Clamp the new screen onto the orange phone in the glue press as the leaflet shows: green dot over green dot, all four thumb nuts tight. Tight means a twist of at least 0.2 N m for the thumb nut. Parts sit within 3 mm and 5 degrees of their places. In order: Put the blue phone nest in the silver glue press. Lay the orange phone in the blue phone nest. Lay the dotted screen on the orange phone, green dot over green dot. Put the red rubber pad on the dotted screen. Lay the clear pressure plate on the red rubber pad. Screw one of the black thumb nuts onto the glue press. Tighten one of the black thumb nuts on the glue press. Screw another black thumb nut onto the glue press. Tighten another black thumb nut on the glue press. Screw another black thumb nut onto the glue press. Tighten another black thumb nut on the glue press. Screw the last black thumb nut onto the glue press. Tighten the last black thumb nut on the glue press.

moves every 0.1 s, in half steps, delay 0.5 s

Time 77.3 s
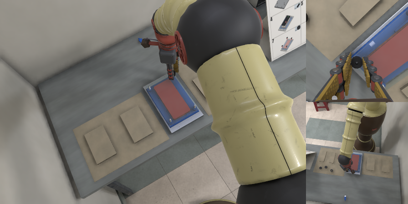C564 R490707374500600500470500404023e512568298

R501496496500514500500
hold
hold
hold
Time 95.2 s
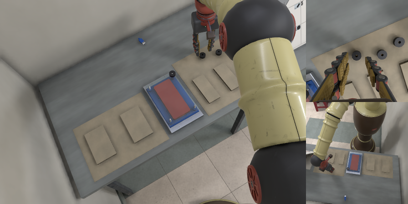C564 R523708400500600500599500516038e530583310

hold
R500496498500500500479
hold
hold
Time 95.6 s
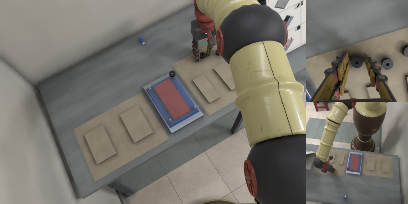C564 R522717400500600500597500524038e529589312

hold
hold
hold
hold
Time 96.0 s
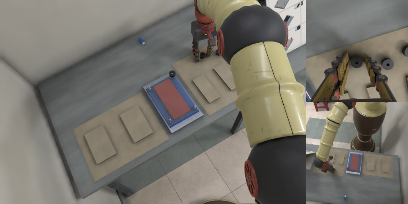C564 R523717400499600500597500524038e530589312

hold
hold
R501496496500500500490
hold
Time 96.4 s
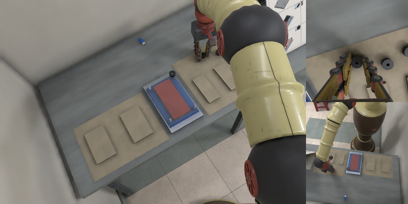C564 R523717400499600500597500524024e530589312

hold
hold
R500494498
hold
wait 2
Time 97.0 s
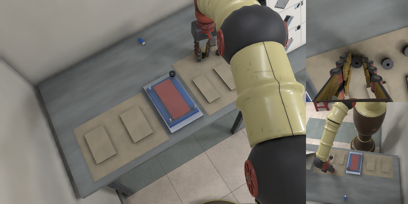C564 R523717400499600500597500524024e530589312

R501482496
R501466496500496500500
R500446498500478500500
R499436496500458500500
R494436487500450500500
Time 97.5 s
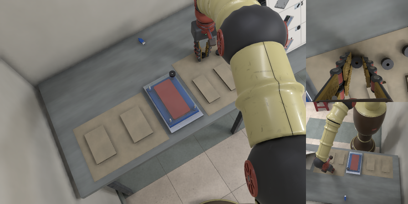C564 R523717400500600500597500524023e530589312

R491448475500450500500
R488468469500462500500
R488484471500478500500
R491496481498490500500
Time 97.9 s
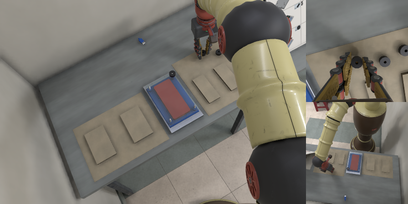C564 R523711400500600500595500530023e530585311

hold
hold
hold
R493494475500486500500
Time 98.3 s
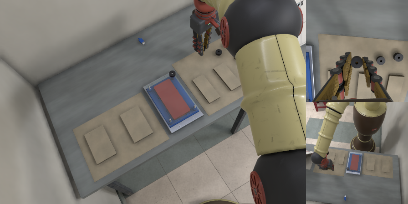C564 R521701397500600501580500561023e529576307

R480494452502470500500
R467494430502446500500
R461494414500424500500
R460496412498410500500
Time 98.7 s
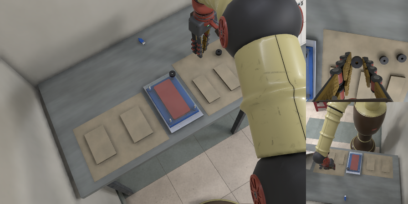C564 R520701395500600500577500564023e528575306

R463496418498404500500
R464498424498402500500
R466498426498402500500
R466496426498402500500
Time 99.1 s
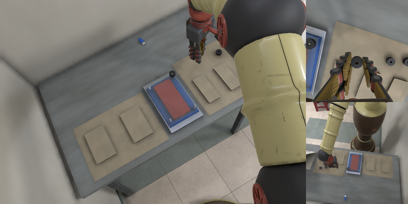C564 R516701386500600501560500580023e526568301

R466494426498402502500
R466494424500402502500
R466496424500402502500
R463496418498402500500
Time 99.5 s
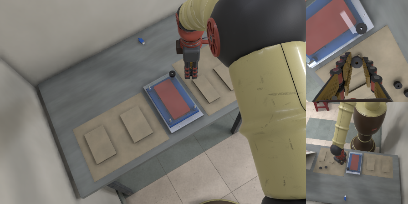C564 R507701369500600501494499600023e521559293

R461498416498404500500
R461498416498416500500
R466498422498432500500
R474500441498454502500
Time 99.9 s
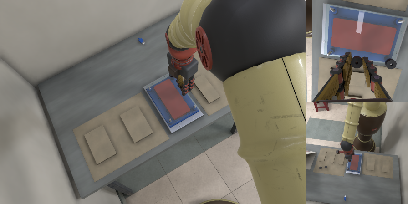C564 R500701353500600501429500570023e517553285

R485504462498474502500
R494502483
R499498494500498500500
hold
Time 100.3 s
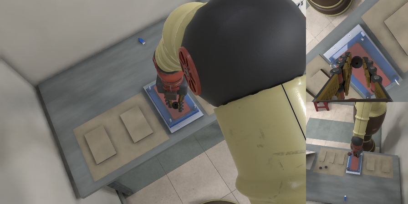C564 R491701336500600501400500508023e512548276

R499496496
hold
R497500496
R498504498
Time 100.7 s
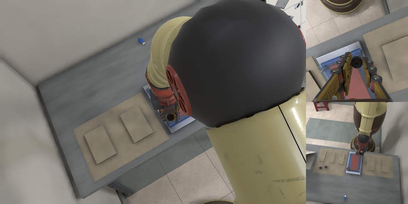C564 R487702327500600500401500485023e510546273

R500510498
R500512498
R500512498
R499512496500504502500
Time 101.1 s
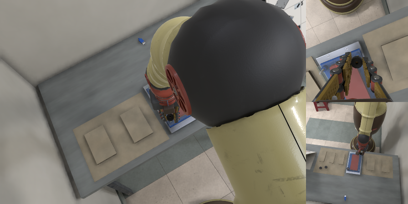C564 R487702327500600500401500485023e510546272

R501506496500532500500
R501500496500564500500
R501498496500588500500
R501498496500602500500
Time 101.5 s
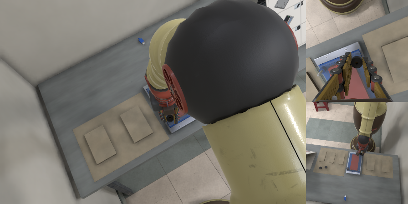C564 R486704327500600500401500485023e509548274

R501498496500610500500
R501498496500612498500
R501498496500610498500
R501498496500610500500
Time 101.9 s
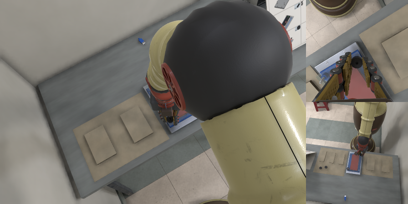C564 R487706327500600500400500509023e509549275

R501498496500610500500
R501498494500610500500
R501498494500612500500
R501498494500612500500
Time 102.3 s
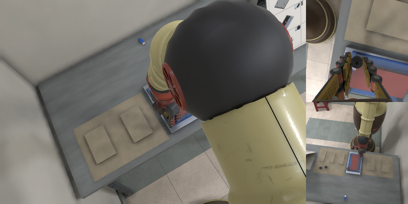C564 R487706327500600500437500577023e509549275

R501498494500610500500
R499498494498610500500
R499498494498610500500
R499498494500610500500
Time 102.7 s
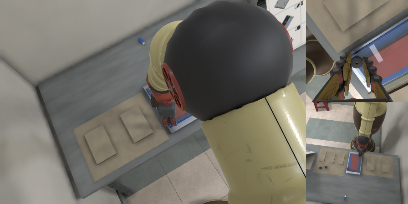C564 R487706327500600501513499599023e509549275

R499498494500612500500
R499498494498612500500
R499498494498610500500
R499498494500610500500
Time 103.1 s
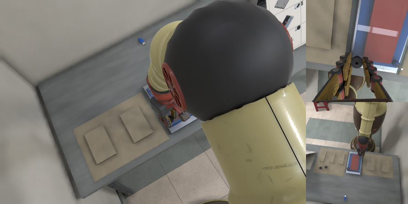C564 R487707327500600501582500557023e509549275

R499498496500610500500
R497498496498610500500
R497498496500612500500
R497498496500612500500
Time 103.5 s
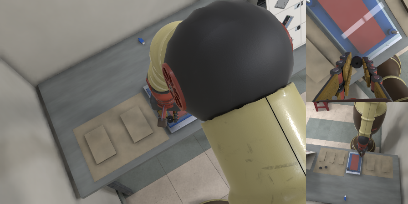C564 R487707327500600501597500478023e509549275

R499498496500610500500
R499498496500610500500
R500498498500610500500
R500498498500606500500
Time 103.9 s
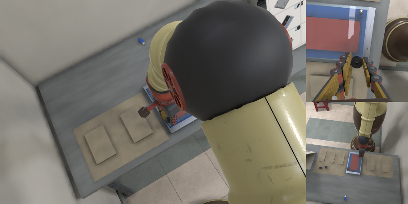C564 R487707327500600500550500413023e509549275

R500498498500580500500
R500498498500548500500
R500498498500522500500
hold
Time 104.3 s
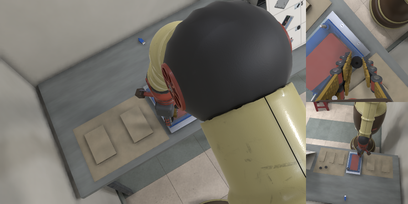C564 R487707327500600500470500405023e509549275

hold
R500498498500504500514
R500498498500500500508
R499498496500470500500
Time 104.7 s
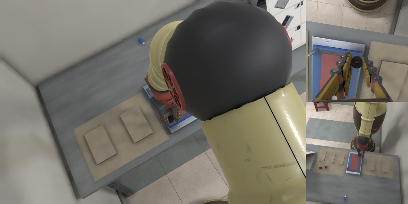C564 R487707327500600500422500438023e509549275

R499498496500432500500
R499498496500406500500
R500496498500392502500
R500494498500388502500
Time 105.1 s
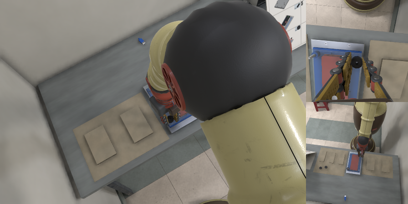C564 R487707327500600500419500441023e509549275

R501496496500388500500
R501496496500388500500
R502496498500388500500
R502496498500388502500
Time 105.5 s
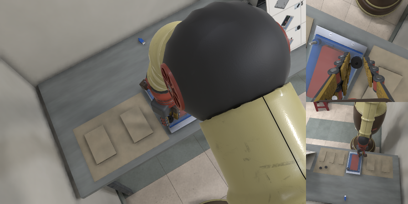C564 R486707327500600500450500413031e509549275

R500498498500388502500
R502496498500390500500
R502496498500388500500
R499496496500388500500
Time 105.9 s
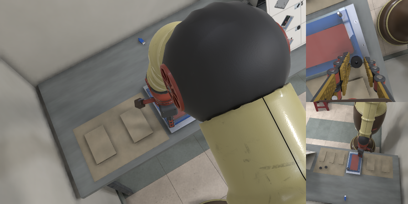C564 R486707327500600500531500405032e509549275

R501496496500388500500
R502496498500388500500
R502496498500388502500
R500498498500388502500
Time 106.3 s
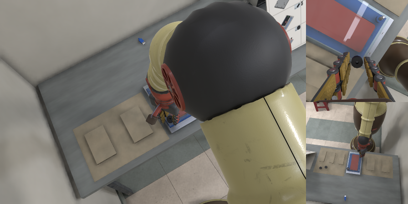C564 R486707327500600500591500459032e509549275

R502498498500388500500
R502496500500388500500
R500496498500390500500
R500496498500390500500
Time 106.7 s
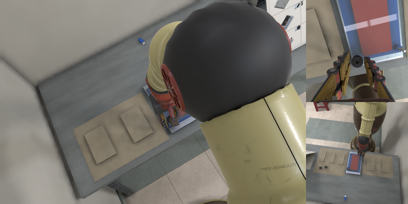C564 R487707327500600500591500541031e509549275

R500496498500388500500
R500496498500388502500
R501498496500388502500
R501498496500388502500
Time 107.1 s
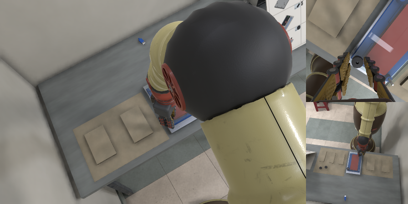C564 R487707327500600500531500595032e509549275

R500496498500394500485
R500496498502420500500
R500496498502456500500
R501496496500510500500
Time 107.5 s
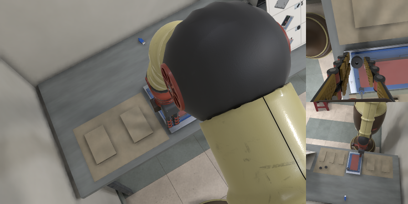C564 R486707327500600500450500587031e509549275

R502496498500556500500
R502496498500588500500
R502496498500604500500
R502496498500610500500
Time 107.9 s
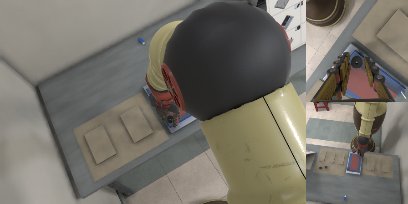C564 R486707327500600500405500530031e509549275

R501496496500612500490
R501496496500612500500
R501496496500612498500
R501496496500610498500
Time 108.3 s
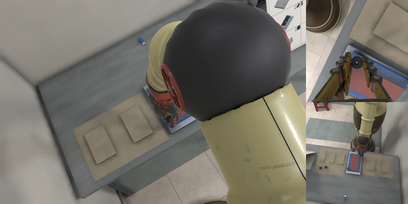C564 R486707327500600500419500558024e509549275

R501496494500610500500
R501496494500612500500
R501496494500612500500
R501496494500612500500
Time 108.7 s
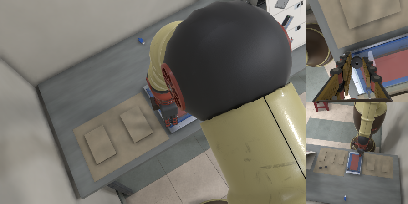C564 R486707327499600500488500599024e509549275

R499496494500612500500
R499496494500610500500
R499496494500610500500
R499496494500612500500
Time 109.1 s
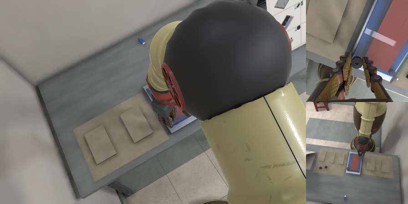C564 R487707327500600501566500576023e509549275

R499496494498612500500
R497496494498610500500
R497496496500610500500
R497496496500612500500
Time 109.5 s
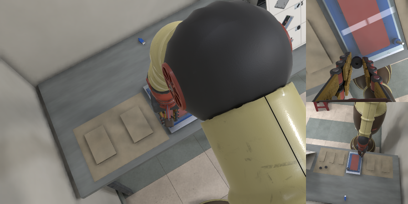C564 R487707327500600501600500503023e509549275

R497496496500612500500
R497496496500612500500
R497496496500612500500
R498496498500610500500
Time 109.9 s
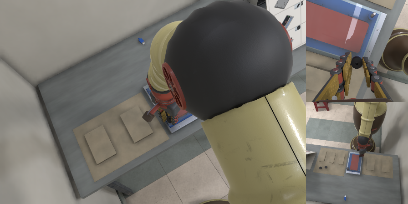C564 R487707327500600500569501428023e509549275

R498496498500606500500
R498496498500580500500
R500496498500550500515
R500496498500526500508
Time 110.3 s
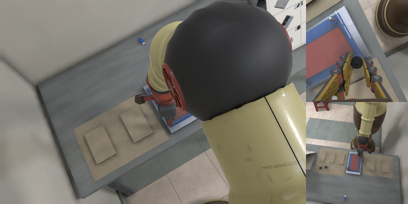C564 R487707327500600501493501400023e509549275

R500496498500512500500
hold
hold
R500496498500500500500
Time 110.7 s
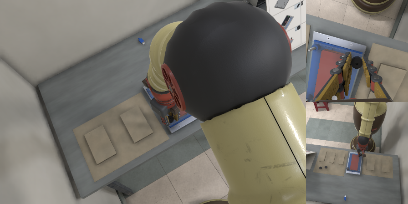C564 R487707327500600500428500431023e509549275

hold
hold
hold
R499496496500468500500
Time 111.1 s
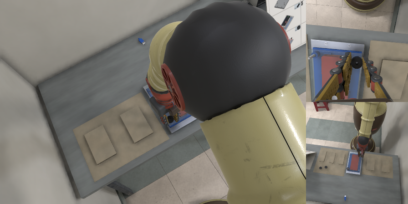C564 R487707327500600500420500440025e509549275

R499496496500432500500
R499496496500406500500
R501496496500394502500
R502496498500390502500
R502496498500390500500
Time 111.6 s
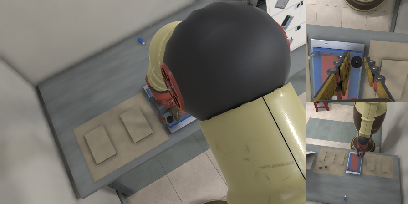C564 R486707327500600500420500441031e509549275

R500496498500388500500
R499498496500388500500
R501498496500388500500
R501496496500388500500
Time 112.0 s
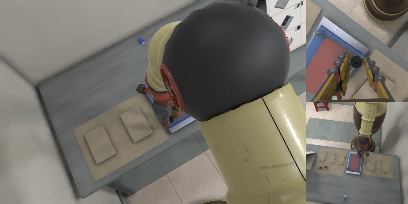C564 R486707327500600500471500404031e509549275

R502496498500388502500
R502496498500388502500
R502496498500390500500
R502496498500388500500
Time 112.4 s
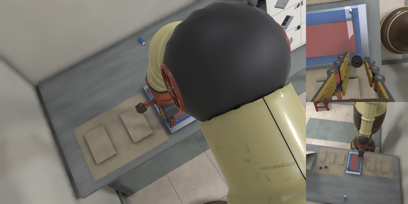C564 R486707327500600500551500414032e509549275

R500496498500388500500
R500496498500388500500
R502496498500388500500
R502498498500388500500
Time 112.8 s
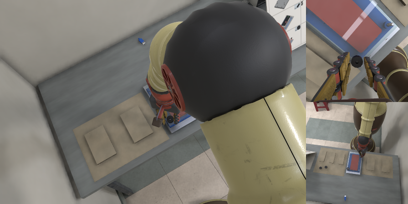C564 R486707327499600500598501480031e509549275

R502498498500390500500
R500496498500390502500
R500496498500388502500
R502496498500388500500
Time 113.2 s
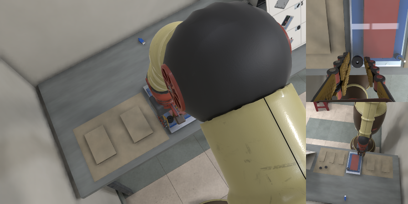C564 R486707327500600500580500560031e509549275

R502498498500388500500
R500496498500388500500
R500496498500388502500
R500496498500394502485
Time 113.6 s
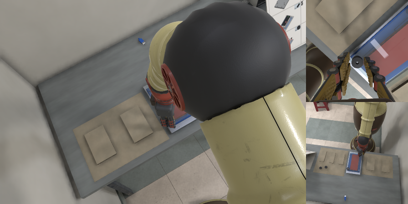C564 R487707327500600500510500599031e509549275

R501498496500420500500
R499496496502456500500
R500496498502510500500
R502496498500558500500
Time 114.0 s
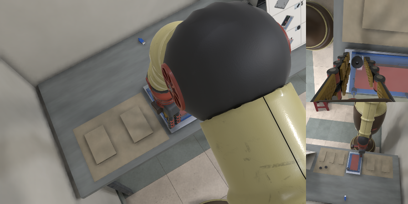C564 R487707327500600500433500574031e509549275

R502496498500588500500
R501496496500604500500
R501496496500610500500
R501496496500612500490
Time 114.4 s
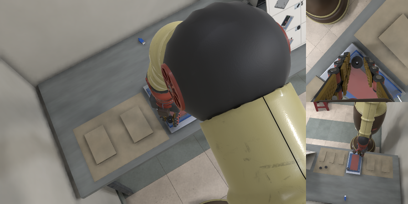C564 R486707327500600500403500524026e509549275

R501496496500612500500
R501496496500612500500
R501496494500610498500
R501496494500610498500
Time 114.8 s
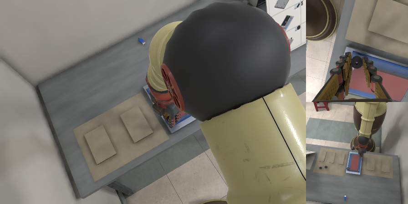C564 R486707327500600500432500573024e509549275

R501496494500612500500
R501496494500612500500
R499496494500612500500
R499496494500612500500
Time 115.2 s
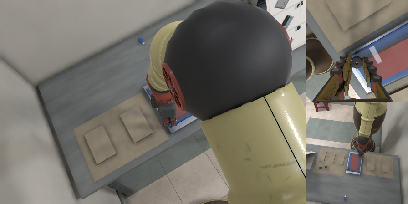C564 R487707327499600500509500600024e509549275

R499496494500610500500
R499496494500610500500
R499496494500612500500
R497496494500612500500
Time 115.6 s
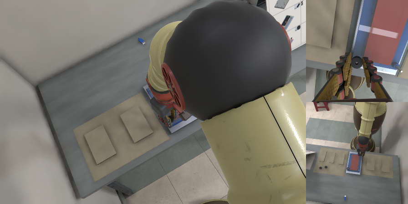C564 R487707327500600501579500561023e509549275

R497496496500610500500
R497496496500610500500
R497496496500612500500
R497496496500612500500
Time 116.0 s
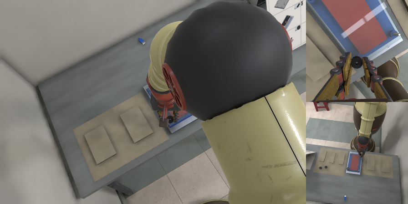C564 R487707327500600501598500482023e509549275

R497496496500612500500
R498496498500610500500
R498496498500610500500
R500496498500606500500
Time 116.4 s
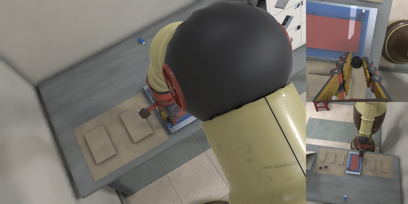C564 R487707327500600501553501415023e509549275

R500496498500580500500
R500496498500550500515
R500496498500526500508
R500496498500512500500
